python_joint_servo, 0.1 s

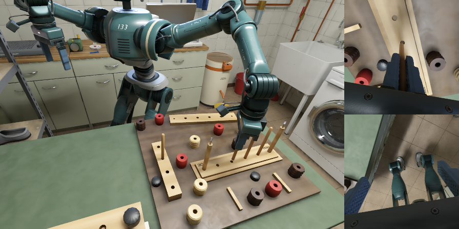R joints 115 10 -89 85 -66 97 -103, 416 21 268, 0 0 -100, 0 -100 0, 110. L joints 13 119 -51 77 -51 66 -104, 245 692 122, 1 0 -100, -92 -40 -1, 9. Torso joints 378. Base. Camera 706 734 544, -66 -44 -61, -58 81 4
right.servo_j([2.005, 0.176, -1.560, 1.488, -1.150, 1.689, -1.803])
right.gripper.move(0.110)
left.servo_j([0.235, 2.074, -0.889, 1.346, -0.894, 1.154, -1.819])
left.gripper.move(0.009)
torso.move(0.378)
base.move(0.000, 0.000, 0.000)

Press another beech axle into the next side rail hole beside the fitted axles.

left.servo_j([0.226, 2.057, -0.894, 1.346, -0.904, 1.141, -1.814])
left.gripper.move(0.006)
